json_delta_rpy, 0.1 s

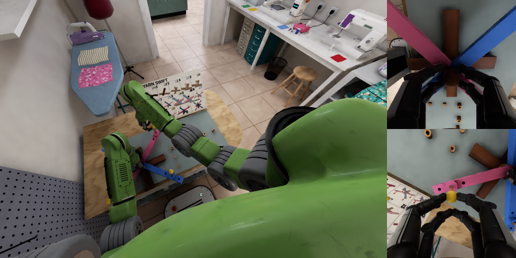R 566 32 181, 0 0 -100, -54 84 0, 14, tips 18 -15 145, 18 15 145, -18 6 146, -18 -4 146. L 407 161 106, 0 0 -100, 100 1 0, 25, tips 18 20 146, 18 -21 146, -18 -20 147, -18 20 147. Base. Camera 95 -27 815, 47 -21 -86, -42 -91 0

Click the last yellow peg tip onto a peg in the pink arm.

{"right": {"position": {"x": 1.2, "y": 1.7, "z": -0.4}, "grip": 0.00}}
